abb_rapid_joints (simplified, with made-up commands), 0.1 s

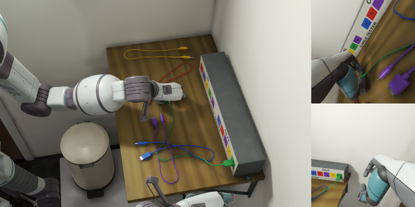R joints 26 59 -22 126 26 -50 70, 642 -256 153, 34 40 -85, 94 -21 28, 14, tips 24 34 133, 26 83 136, 9 54 93. L joints 21 13 -18 116 -22 -87 9, 620 231 3, 4 47 -88, -100 -3 -6, 0, tips 24 -44 132, 27 -74 134, 8 -54 82. Torso joints 534. Base. Camera 418 -640 1205, 10 58 -81, 98 -18 -1
T_ROB_R: MoveAbsJ [25.6,58.5,-22.4,126.3,26.1,-50.5,70.0], v10, fine, tool0;
T_ROB_R: g_MoveTo 14.1;
T_ROB_R: Set_thumb [24.2,33.9,133.4];
T_ROB_R: Set_index [25.9,82.6,135.6];
T_ROB_R: Set_middle [8.7,54.2,92.7];
T_ROB_L: MoveAbsJ [21.5,12.5,-18.2,116.4,-22.4,-87.3,8.6], v10, fine, tool0;
T_ROB_L: g_MoveTo 0.0;
T_ROB_L: Set_thumb [24.1,-44.2,132.2];
T_ROB_L: Set_index [27.2,-73.6,134.4];
T_ROB_L: Set_middle [8.4,-53.7,82.2];
Set_torso [533.6];
Set_base [0.0,0.0,0.0];

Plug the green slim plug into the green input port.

T_ROB_R: g_MoveTo 14.4;
T_ROB_R: Set_thumb [24.1,33.7,133.7];
T_ROB_R: Set_index [25.5,82.0,135.4];
T_ROB_R: Set_middle [8.7,54.2,92.8];
T_ROB_L: MoveAbsJ [22.5,12.5,-18.0,117.2,-21.6,-89.0,7.2], v50, fine, tool0;
T_ROB_L: g_MoveTo 0.3;
T_ROB_L: Set_thumb [25.3,-53.2,128.1];
T_ROB_L: Set_index [28.0,-63.9,130.0];
T_ROB_L: Set_middle [9.4,-53.8,80.2];
Set_base [0.1,0.0,0.0];
